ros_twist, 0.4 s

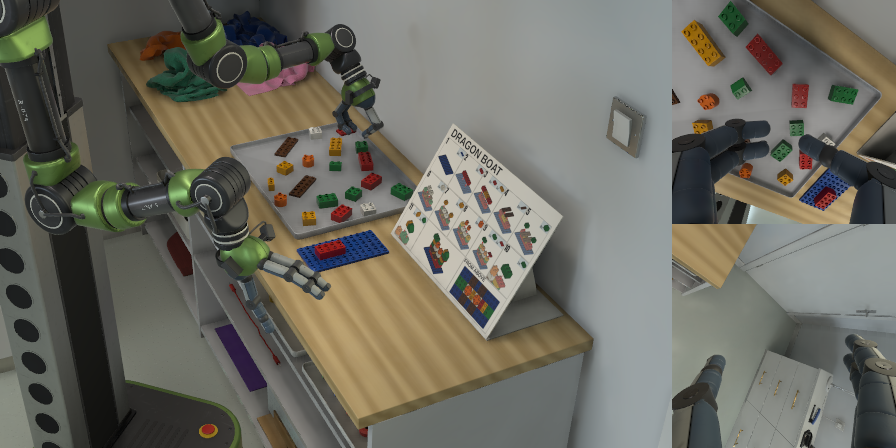R 560 -267 1074, 75 -7 -66, 66 -5 75, 126, tips 0 -75 146, 12 74 147, -12 74 147. L 383 607 906, 0 0 -100, 93 -36 0, 27, tips 0 23 129, 12 -21 131, -12 -21 131. Base. Camera 1057 -1452 2106, -28 78 -56, 94 33 0

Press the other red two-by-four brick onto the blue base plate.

right_twist: {linear: {x: 0.000, y: 0.000, z: 0.000}, angular: {x: 0.00, y: 0.00, z: 0.00}}
right_gripper: {position: 0.126}
right_thumb: {thumb_x: 0.000, thumb_y: 0.000, thumb_z: 0.000}
right_index: {index_x: 0.000, index_y: 0.000, index_z: 0.000}
right_middle: {middle_x: 0.000, middle_y: 0.000, middle_z: 0.000}
left_twist: {linear: {x: -0.018, y: 0.154, z: 0.037}, angular: {x: -0.02, y: 0.00, z: 1.28}}
left_gripper: {position: 0.027}
left_thumb: {thumb_x: 0.000, thumb_y: 0.000, thumb_z: 0.000}
left_index: {index_x: 0.000, index_y: 0.000, index_z: 0.000}
left_middle: {middle_x: 0.000, middle_y: 0.000, middle_z: 0.000}
cmd_vel: {linear: {x: 0.000, y: 0.000}, angular: {z: 0.000}}
